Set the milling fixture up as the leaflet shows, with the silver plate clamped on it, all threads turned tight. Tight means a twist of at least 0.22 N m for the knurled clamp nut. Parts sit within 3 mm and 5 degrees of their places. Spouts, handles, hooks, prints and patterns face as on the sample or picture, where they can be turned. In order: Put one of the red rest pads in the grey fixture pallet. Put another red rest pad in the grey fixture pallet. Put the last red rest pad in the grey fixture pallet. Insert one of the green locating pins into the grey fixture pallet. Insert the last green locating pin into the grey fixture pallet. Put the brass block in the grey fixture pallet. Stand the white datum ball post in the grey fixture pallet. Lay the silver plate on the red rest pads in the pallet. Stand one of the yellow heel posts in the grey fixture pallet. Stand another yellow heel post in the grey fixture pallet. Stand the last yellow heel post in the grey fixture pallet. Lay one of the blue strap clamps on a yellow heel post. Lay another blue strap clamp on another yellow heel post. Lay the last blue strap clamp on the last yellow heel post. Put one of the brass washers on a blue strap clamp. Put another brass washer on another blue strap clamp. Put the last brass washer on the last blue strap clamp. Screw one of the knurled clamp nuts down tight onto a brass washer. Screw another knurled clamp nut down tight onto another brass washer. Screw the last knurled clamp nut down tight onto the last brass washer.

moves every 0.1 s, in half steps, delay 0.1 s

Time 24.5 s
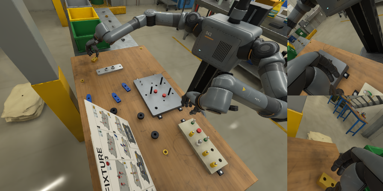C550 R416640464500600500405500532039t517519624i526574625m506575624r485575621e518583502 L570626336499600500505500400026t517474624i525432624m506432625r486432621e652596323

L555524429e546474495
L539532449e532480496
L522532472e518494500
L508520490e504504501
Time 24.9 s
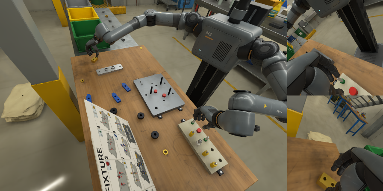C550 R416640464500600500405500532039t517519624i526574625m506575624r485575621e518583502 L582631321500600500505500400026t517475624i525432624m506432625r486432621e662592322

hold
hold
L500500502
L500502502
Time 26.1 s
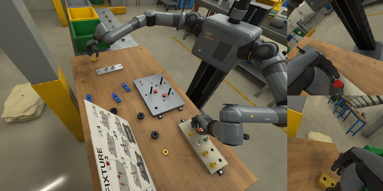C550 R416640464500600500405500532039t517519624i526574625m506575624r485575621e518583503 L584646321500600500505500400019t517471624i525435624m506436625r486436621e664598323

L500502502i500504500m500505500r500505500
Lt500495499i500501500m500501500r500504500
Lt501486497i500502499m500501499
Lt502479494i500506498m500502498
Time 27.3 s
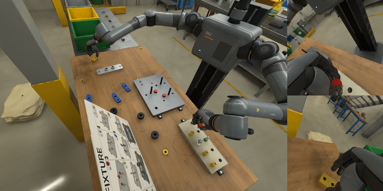C550 R416640464500600500405500532039t517519624i526574625m506575624r485575621e518583502 L581635323500600500505500400013t516467623i525437624m506438625r486442621e662595322

L411474557500496500500
L411486565500496500500
L417494574
L422498579500496502500
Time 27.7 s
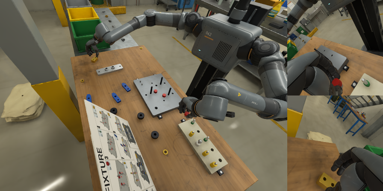C550 R416640464500600500405500532039t517519624i526574625m506575624r485575621e518583503 L562628334501600500508500400013t516467623i525437624m506438625r486442621e645594323

L428498583500496502500
L434498586500496502500
L442500592e447500521
L450500599500496500500
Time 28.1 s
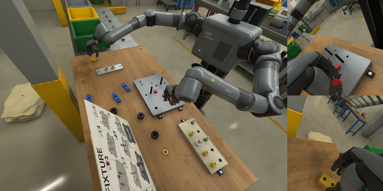C550 R416640464500600500405500532039t517519624i526574625m506575624r485575621e518583503 L546628352500600500511500401013t516467623i525437624m506438625r486442621e631596327

L459500603500496500500
L466500605500496502500
L475506607500496502500
L483514607t503483495
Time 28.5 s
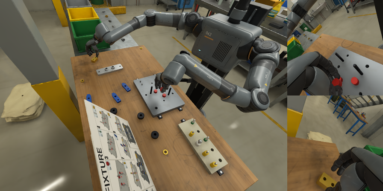C550 R416640464500600500405500532039t517519624i526574625m506575624r485575621e518583502 L536628374501600500513500401013t516467623i525437624m506438625r486442621e620597333

L491530599500498502500
L496544585500496502500
L499548554
L500544525
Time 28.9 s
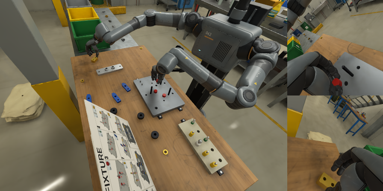C550 R416640464500600500405500532039t517519624i526574625m506575624r485575621e518583502 L533634396500600499516499401013t517467623i525437624m506438625r486442621e614601339

L499526506
L500508502
L502500500
L502500500
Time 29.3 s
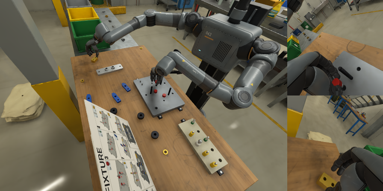C550 R416640464500600500405500532039t517519624i526574625m506575624r485575621e518583502 L533640399500600500516500401013t517467623i525437624m506438625r486442621e614604340

hold
L501504498
L501508496
L501510496
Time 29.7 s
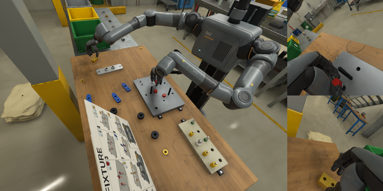C550 R416640464500600500405500532039t517519624i526574625m506575624r485575621e518583502 L533641399500600500516500401013t517467623i525437624m506438625r486442621e614604340

L501510498
L502510500
L500510500e501498498
L500512500
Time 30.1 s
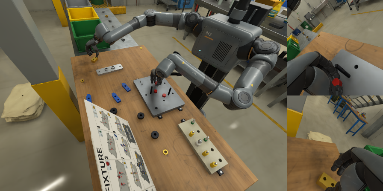C550 R416640464500600500405500532039t517519624i526574625m506575624r485575621e518583502 L534643398500600500516500401013t517467623i525437624m506438625r486442621e615605340

L500510500
L502512500
L502510500
L500510500
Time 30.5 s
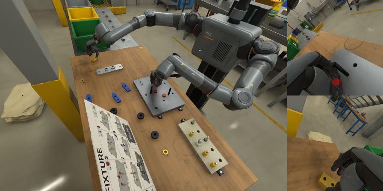C550 R416640464500600500405500532039t517519624i526574625m506575624r485575621e518583503 L534646398500600500516500401013t517467623i525437624m506438625r486442621e615606340

L500510500
L500500500
hold
hold
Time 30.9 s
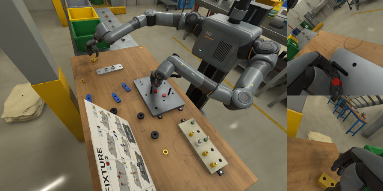C550 R416640464500600500405500532039t517519624i526574625m506575624r485575621e518583503 L534646398500600499516500401013t517467623i525437624m506438625r486442621e615606340

hold
hold
hold
L500498500t502488497i499507498m500505498
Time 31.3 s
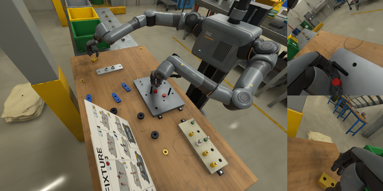C550 R416640464500600500405500532039t517519624i526574625m506575624r485575621e518583503 L534646398500600500516500401013t517467623i525437624m506438625r486442621e615606340

Lt501497499i500502499m500502499
Lt500501500i500499500m500499500r500499500
L502496500t500501500i500498500m500498500r500498500
L502484500t500501500i500498500m500498500r500497500
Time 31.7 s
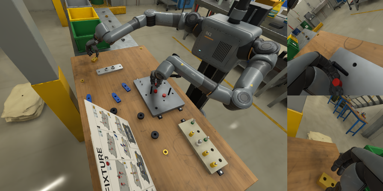C550 R416640464500600500405500532039t517519624i526574625m506575624r485575621e518583503 L534646398500600500516500401016t517469624i525436624m506437625r486442621e615606340

L500470498t500499500i500501500m500500499r500499500
L502448489t500500499i500501500m500500499
L502430475t500501500m500501500r500496500
L506428449i500501500m500500501
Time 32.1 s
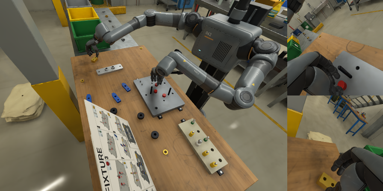C550 R416640464500600500405500532039t517519624i526574625m506575624r485575621e518583503 L534637397500600500516500401017t517469623i525435624m506436624r486440621e615603339

L508438424
L513456402
L518476395
L523490393
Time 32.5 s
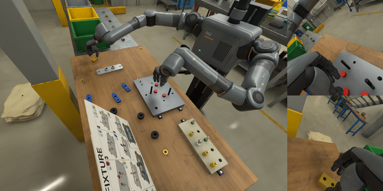C550 R416640464500600500405500532039t517519624i526574625m506575624r485575621e518583503 L536626379499600500516500401018t517470624i525436624m506436625r486436621e619598334

L530496394
L537498396e545484473
L543498399
L550500401
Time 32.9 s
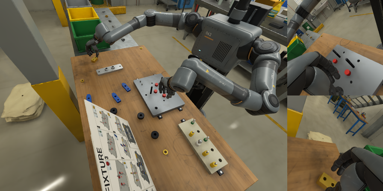C550 R416640464500600500405500532039t517519624i526574625m506575624r485575621e518583503 L543625356500600500516500401018t517470624i525436624m506436625r486436621e628595328

L555502404
L560500409
L567500412
L573500418
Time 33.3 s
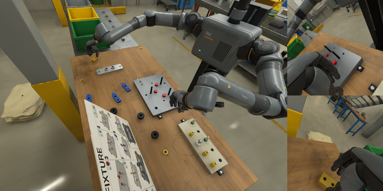C550 R416640464500600500405500532039t517519624i526574625m506575624r485575621e518583503 L556625336500600500516500401018t517470624i525436624m506436625r486436621e639594324

L578502421
L583504426e566484490
L584506432
L584514440
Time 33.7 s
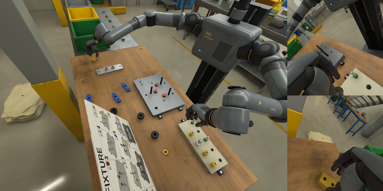C550 R416640464500600500405500532039t517519624i526574625m506575624r485575621e518583503 L573625319499600500516500401018t517470624i525436624m506436625r486436621e653592321

L580524448
L559530463
L534530479
L513520493
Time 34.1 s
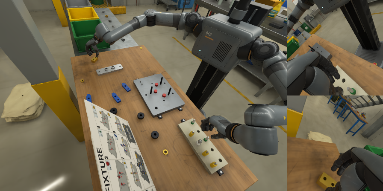C550 R416640464500600500405500532039t517519624i526574625m506575624r485575621e518583502 L588630310499600500516500401018t517470624i525436624m506436625r486436621e666591322

hold
L500500500
hold
L500502500
L500514502
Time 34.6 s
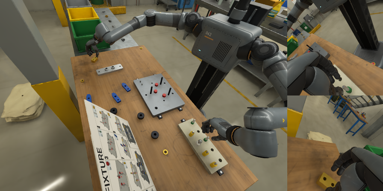C550 R416640464500600500405500532039t517519624i526574625m506575624r485575621e518583503 L589632309500600500516500401018t517470624i525436624m506436625r486436621e667592322

L500528502
L500540502
L500546502t500496500i500502500m500503500r500503500
L500542502t500494500i500504500m500506500r500505500
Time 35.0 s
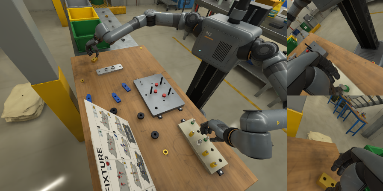C550 R416640464500600500405500532039t517519624i526574625m506575624r485575621e518583503 L589638309500600500516500401018t517470624i525436624m506436625r486436621e667594322

L500532502t500494500i500504500
L502518501t500495500i500504500m500506500r500505500
Lt500495500i500505500m500506500r500505500
L500500500t500499500m500506500r500505500
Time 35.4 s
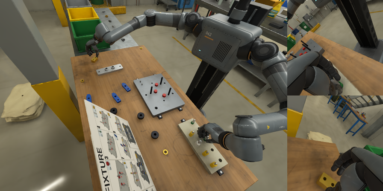C550 R416640464500600500405500532039t517519624i526574625m506575624r485575621e518583503 L590645310500600500516500401007t517465624i525440625m506442625r486441621e668597323

Lt500500499i500505500m500505499r500505500
Lt500500499i500505500m500501499r500504500
Lt500495499i500501500m500502499r501506500
Lt501490498i500501499m500502499
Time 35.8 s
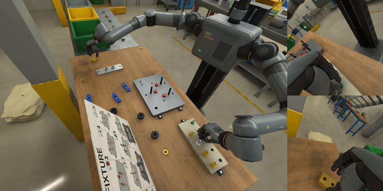C550 R416640464500600500405500532039t517519624i526574625m506575624r485575621e518583503 L589645310500600500516500401004t517466624i524445625m506446625r487447621e668597323

L500496500t501488497i500502498m500503499
L500476500t501490497m500504498e501484496
L499454504i500505498
L489444521500502500500t501493498m500506497
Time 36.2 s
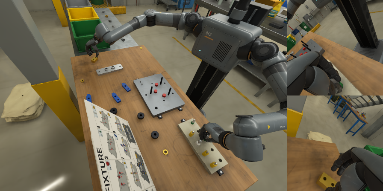C550 R416640464500600500405500532039t517519624i526574625m506575624r485575621e518583503 L589643310500600500516500401002t517462624i524444625m506445626r487452621e668595323

L475444541t501493498
L457452562500504500500
L446464581500506500500m500505498
L442474590500506500500
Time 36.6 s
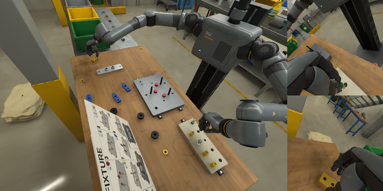C550 R416640464500600500405500532039t517519624i526574625m506575624r485575621e518583502 L584631318500600500514500401001t517462624i524444625m506446625r487452621e665593322

L442480590500506500500t500493498
L442486590500506500500e447504501
L440490591500506502500
L440494591502504501500
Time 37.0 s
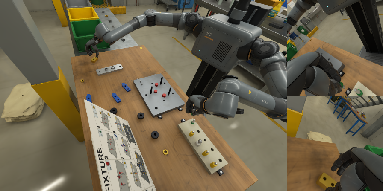C550 R416640464500600500405500532039t517519624i526574625m506575624r485575621e518583503 L571627337500600499509499400001t517462624i524444625m506446625r487452621e655594322

L440498593502504500500
L442498590500506500500t501492498
L440498591500506502500t501491497i500506498
L440500591500506502500t501490497
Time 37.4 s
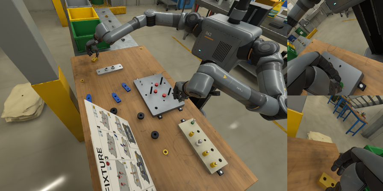C550 R416640464500600500405500532039t517519624i526574625m506575624r485575621e518583503 L558626357501600500505500400001t517462624i524444624m506446626r487452621e640597324

L440504593500506502500
L442506590500506500500t501490497i499507498m500505498e428500534
L441508588500506500500e427494538
L440514591500506502500m500505497e428496544
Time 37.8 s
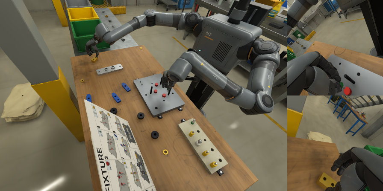C550 R416640464500600500405500532039t517519624i526574625m506575624r485575621e518583503 L545627377501600500501500400000t517462624i524444625m506446626r487452621e624598331

L441520588500504502500
L444528584500504502500
L451534576500504502500
L466538554500504502500
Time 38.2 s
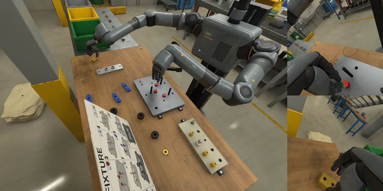C550 R416640464500600500405500532039t517519624i526574625m506575624r485575621e518583503 L532631396501600500497500400000t517462624i524444625m506447625r487452621e608597342

L480538529
L492522508
L500508500t501491497m500504498
Lt501493498i500505498
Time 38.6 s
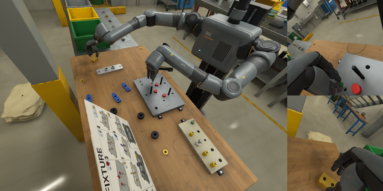C550 R416640464500600500405500532039t517519624i526574625m506575624r485575621e518583503 L526638404500600500495500400000t517462624i524444625m506447625r487452621e603599349

hold
L500500500502500501500
L501502498507500511500
L505504495513500518500
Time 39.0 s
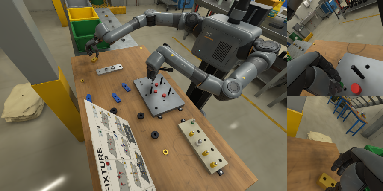C550 R416640464500600500405500532039t517519624i526574625m506575624r485575621e518583503 L526638404499600500495500400000t517462624i524444625m506447625r487452621e603600348

L506506492516500523500
L506508492515500521500
L503510495510500514500
L500510500
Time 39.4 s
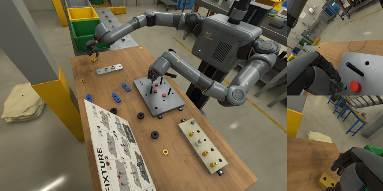C550 R416640464500600500405500532039t517519624i526574625m506575624r485575621e518583502 L527640403485598510494510401000t517462624i524444625m506447625r487452621e611606344

L498510500
L500512500
L502512500
Lt501491498i499506498
